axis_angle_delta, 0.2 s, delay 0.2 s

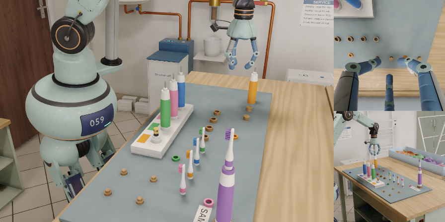R 429 319 179, -1 -1 -100, 17 98 -1, 43, tips 0 -30 146, 26 15 146, -25 15 147. Base. Camera 895 -604 486, -58 69 -43, 76 64 0

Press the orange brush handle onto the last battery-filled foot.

position: 1.8 8.4 -0.6; rotation: 0.78 -0.63 0.02 0.7; gripper: 4.3; thumb: 0.0 0.0 0.0; index: 0.1 0.1 0.0; middle: 0.0 0.0 0.0
